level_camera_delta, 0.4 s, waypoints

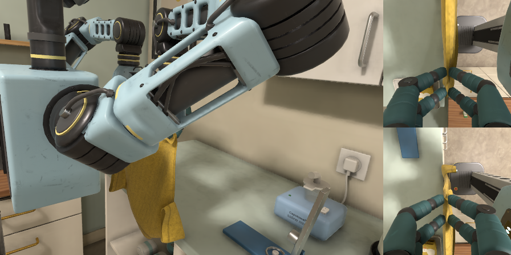R -43 151 542, 0 100 0, -78 0 -63, 1, tips 19 -10 129, 19 7 129, -19 7 129, -19 -9 130. L -172 151 703, 0 100 0, -78 0 -63, 0, tips 19 9 129, 19 -7 129, -19 -8 129, -19 8 129. Base. Camera 1288, 2 25 97, 100 -8 0

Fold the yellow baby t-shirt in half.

R532514527501500500499t500522487i500468477m500467477r500533477 L532514526500500500500t500478487i500531478m500532477r500468478 B500500500
